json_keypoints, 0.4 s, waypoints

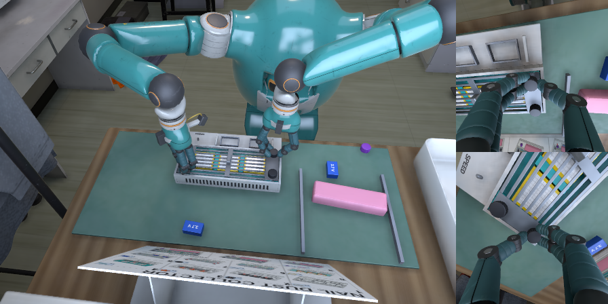R 463 -275 870, 0 0 -100, 75 66 0, 12, tips 0 -14 145, 12 14 146, -12 15 146. L 402 -38 869, 4 -7 -100, 19 98 -6, 11, tips 0 15 145, 12 -12 147, -12 -14 146. Base. Camera 966 -76 1519, -64 -10 -76, -11 99 -3
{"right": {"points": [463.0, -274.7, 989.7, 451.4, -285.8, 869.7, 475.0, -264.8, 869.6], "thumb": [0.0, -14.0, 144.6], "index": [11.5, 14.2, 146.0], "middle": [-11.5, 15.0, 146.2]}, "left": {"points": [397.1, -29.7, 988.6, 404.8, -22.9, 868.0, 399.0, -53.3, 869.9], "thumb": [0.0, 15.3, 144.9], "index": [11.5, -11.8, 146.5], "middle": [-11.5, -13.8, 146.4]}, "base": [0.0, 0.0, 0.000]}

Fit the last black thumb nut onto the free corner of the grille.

{"right": {"points": [465.2, -274.6, 990.7, 456.1, -278.2, 870.7, 474.3, -270.0, 870.7], "thumb": [0.0, -1.0, 139.1], "index": [11.5, 4.5, 142.5], "middle": [-11.5, 4.5, 142.4]}, "left": {"points": [403.8, -40.3, 989.5, 408.4, -31.4, 869.5, 398.9, -49.0, 869.5], "thumb": [0.0, -0.9, 137.8], "index": [11.5, 0.2, 142.2], "middle": [-11.5, 2.0, 139.5]}, "base": [0.4, -0.1, -0.001]}
